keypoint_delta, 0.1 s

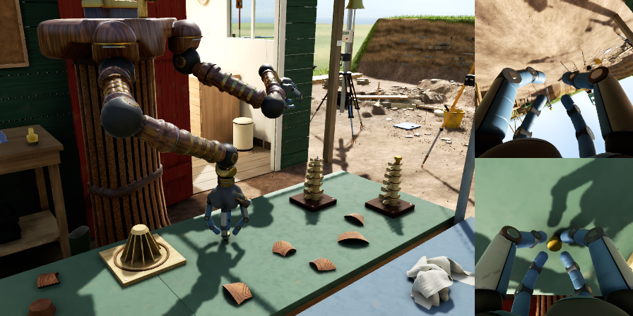R -39 730 1319, -1 100 0, -100 -1 9, 42, tips 0 -31 179, 31 0 179, 0 31 179, -31 0 179. L 328 463 2354, 62 64 45, -70 20 68, 48, tips 0 34 179, 34 0 179, 0 -34 179, -34 0 179. Base. Camera 769, 0 33 95, 100 0 0

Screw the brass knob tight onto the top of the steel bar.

R500509500505500499496500500t500500500i500500501m500500500r500500500 L500500500497501503503499497t500500500i500500500m500500500r501500500 B500500500
